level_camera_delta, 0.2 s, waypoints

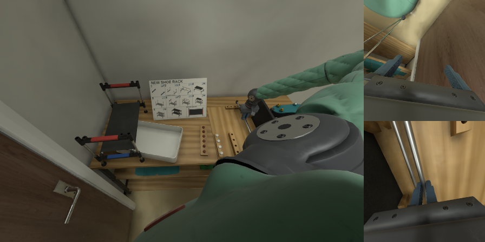R 450 770 675, 0 100 0, -100 0 -5, 11. L -303 954 -184, -25 87 42, -90 -5 -44, 110. Base. Head -38 50. Camera 1651, 0 77 64, 100 0 0

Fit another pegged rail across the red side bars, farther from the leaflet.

R499447499500500500489 L500500500 E501500
